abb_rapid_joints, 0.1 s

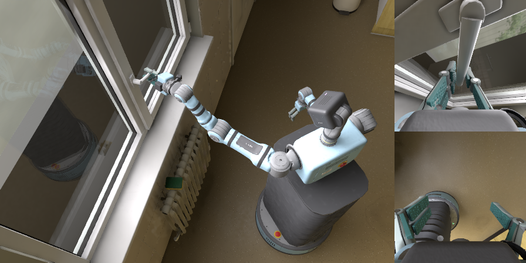R joints 23 3 68 0 -91 0, 418 -243 694, 0 -5 -100, -2 -100 5, 120. L joints 91 31 54 9 -65 63, 642 533 1371, 91 37 -19, 30 -26 92, 19. Torso joints 340. Camera -381 656 2611, 46 -13 -88, -44 -89 -10
T_ROB_R: MoveAbsJ [22.9,2.9,67.7,-0.2,-90.8,-0.1], vmax, fine, tool0;
T_ROB_R: g_MoveTo 120.0;
T_ROB_L: MoveAbsJ [90.6,30.7,53.6,9.4,-65.4,63.2], vmax, fine, tool0;
T_ROB_L: g_MoveTo 18.8;
Set_torso [340.5];

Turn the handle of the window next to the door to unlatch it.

T_ROB_R: MoveAbsJ [22.8,3.0,67.8,0.0,-90.7,-0.1], vmax, fine, tool0;
T_ROB_L: MoveAbsJ [90.4,30.8,54.3,11.8,-60.1,72.4], vmax, fine, tool0;
T_ROB_L: g_MoveTo 0.0;
